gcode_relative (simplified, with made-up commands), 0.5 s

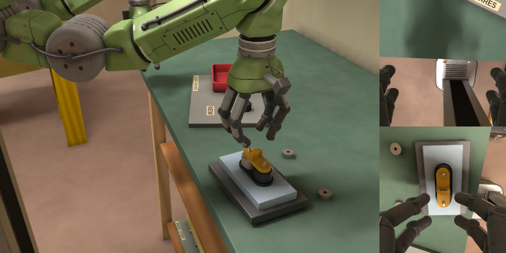R 450 -365 117, 1 0 -100, -100 -9 -1, 33, tips 18 -25 147, 18 24 147, -18 24 147, -18 -25 147. L 356 154 96, 0 0 -100, 0 -100 0, 126, tips 18 74 147, 18 -74 147, -18 -74 147, -18 74 147. Base. Camera 168 -927 491, 24 83 -50, 95 -30 -3

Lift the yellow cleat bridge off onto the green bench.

T1 G91 G1 X-1.0 Y-0.9 Z-8.4 A0.0 B0.0 C0.0 S32.4
T2 G91 G1 X0.4 Y0.1 Z-0.1
